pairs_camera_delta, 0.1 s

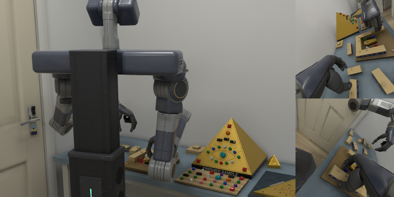R 45 268 1608, 3 98 19, -86 -8 51, 42, tips 15 18 125, 24 75 125, 6 76 126, -10 40 66, -22 40 58. L -115 160 1861, 1 98 18, -100 1 5, 43, tips 15 -18 125, 23 -76 126, 7 -76 126, -10 -40 66, -21 -39 59. Base. Camera 1423, -2 -98 -18

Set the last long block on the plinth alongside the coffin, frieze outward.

R: position x=-11 y=-42 z=+1 rotation rx=+0.0 ry=+1.0 rz=+0.2 grip=-1 thumb thumb_x=+0 thumb_y=+0 thumb_z=+0 index index_x=+0 index_y=+0 index_z=+0 middle middle_x=+0 middle_y=+0 middle_z=+0 ring ring_x=+0 ring_y=+0 ring_z=+0 little little_x=+0 little_y=-1 little_z=+1 | L: position x=-39 y=-4 z=+27 rotation rx=-0.3 ry=-11.8 rz=-2.2 grip=+1 thumb thumb_x=+0 thumb_y=+0 thumb_z=+0 index index_x=+0 index_y=+0 index_z=+0 middle middle_x=+0 middle_y=+0 middle_z=+0 ring ring_x=+0 ring_y=+0 ring_z=+0 little little_x=+0 little_y=+0 little_z=-1
